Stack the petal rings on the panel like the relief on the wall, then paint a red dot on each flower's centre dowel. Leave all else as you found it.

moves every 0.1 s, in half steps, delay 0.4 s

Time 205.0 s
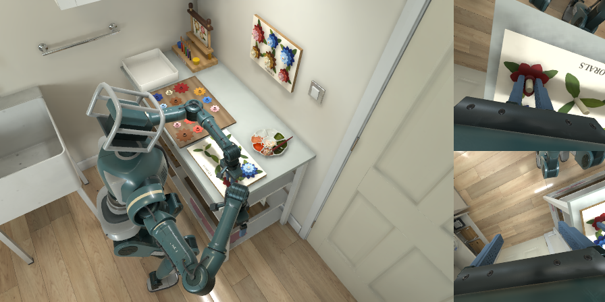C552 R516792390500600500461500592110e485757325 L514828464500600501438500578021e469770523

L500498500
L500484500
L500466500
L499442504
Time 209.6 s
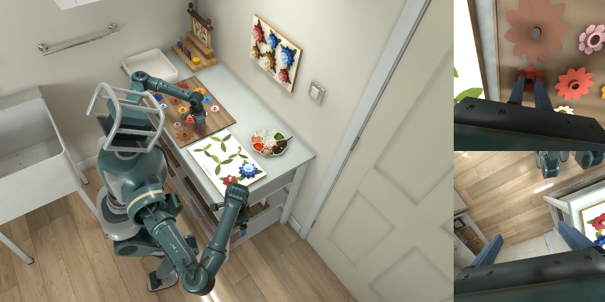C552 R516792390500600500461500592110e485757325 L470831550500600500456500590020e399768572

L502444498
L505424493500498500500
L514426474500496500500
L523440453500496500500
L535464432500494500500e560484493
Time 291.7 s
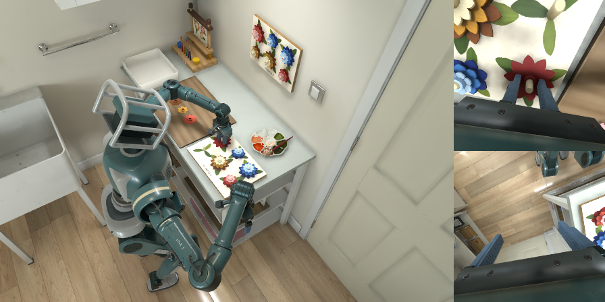C552 R521792393500600500461500592110e490758328 L503828527500600500442500581034e439774565

L497430504
L486438514
L471456528500502500500
L450482547500504500500e443484528
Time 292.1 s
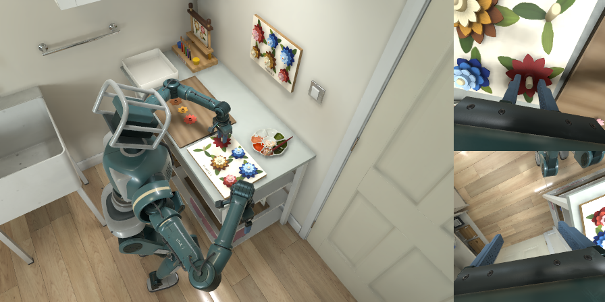C552 R521792393500600500461500592110e490758328 L503823527500600500442500581034e439773565

L436500561500504500500
L429510566500504500500
L429512566500504500500
L427512568500504502500
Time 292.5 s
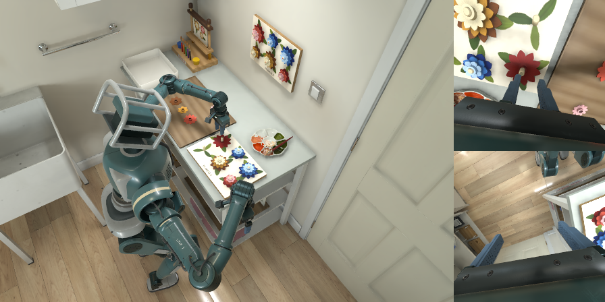C552 R521792393500600500461500592110e490758328 L496812533501600500443500582034e431767569

L429512568500504502500
L427512568500504500500
L429510566500504500500
L432510562502504500500
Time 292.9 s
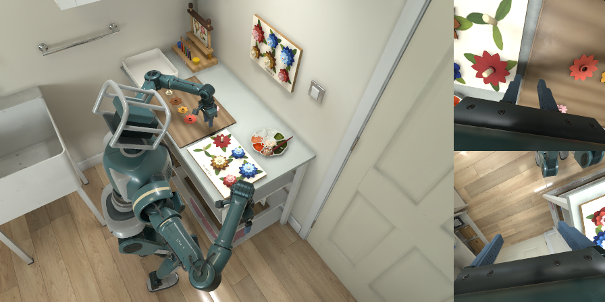C552 R521792393500600500461500592110e490758328 L480814548501600500445501584034e411767574

L439510557502504500500
L455508542500504502500
L474506526
L488502512
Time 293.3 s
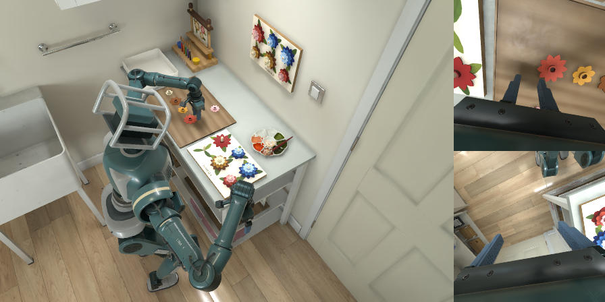C552 R521792393500600500461500592110e490758328 L464816562501600500448501585034e390766574

hold
hold
hold
L502514500
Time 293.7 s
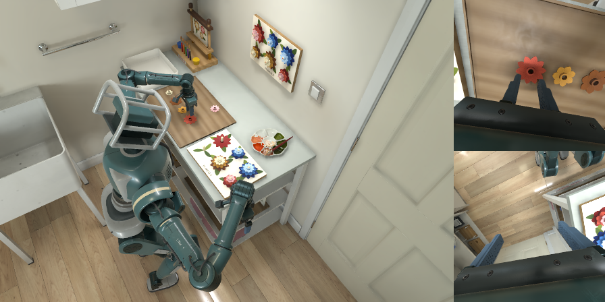C552 R521792393500600500461500592110e490758328 L457818569500600500450500586034e383765573

L500530500
L500546500
L500554500
L500546500
L500532500
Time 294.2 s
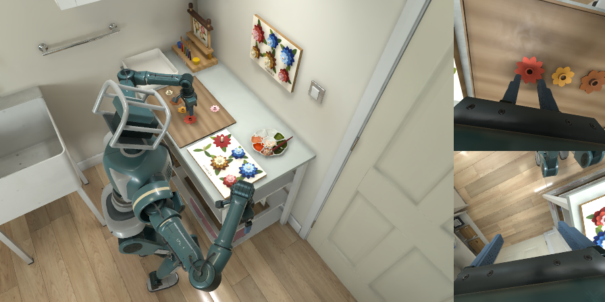C552 R521792393500600500461500592110e490758328 L457820569500600500450500586034e383766573

L500516500
hold
hold
L500502500500500500482
